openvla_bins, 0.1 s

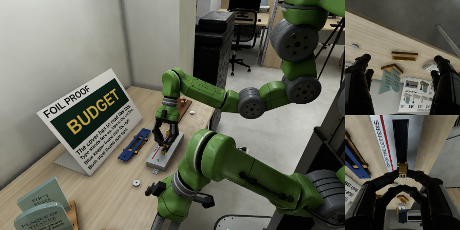R -37 108 841, -17 98 14, 92 21 -32, 9, tips 19 -12 145, 18 14 145, -18 5 145, -18 -5 145. L -46 254 498, -46 73 50, 1 57 -82, 126, tips 18 74 147, 18 -74 147, -18 -74 147, -18 74 147. Base. Camera 1478, -1 -82 -57

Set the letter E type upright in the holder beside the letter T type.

127 129 129 128 127 129 0 128 128 128 128 128 128 128 128 128 128 128 128 128 128 128 128 128 128 255 128 128 128 128 128 128 128 128 128 128 128 128 128 128 128
